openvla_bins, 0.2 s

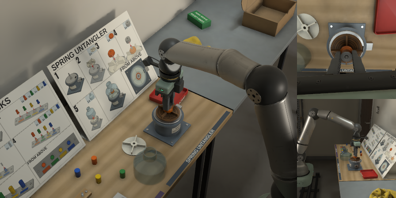R 67 17 1464, -1 74 68, 49 -59 64, 24. Camera 1125, 0 -74 -68

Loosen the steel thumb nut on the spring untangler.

128 128 128 128 128 128 0
